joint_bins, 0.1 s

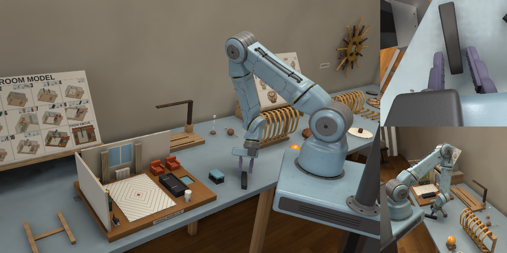R joints 16 59 -18 139 -86 -43 -28, 305 -79 28, -10 46 -88, 98 21 0, 30. Torso joints 587. Base. Camera 176 1079 702, 30 -87 -40, -93 -35 7

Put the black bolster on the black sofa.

128 133 131 128 136 130 121 107 128 128 128 128
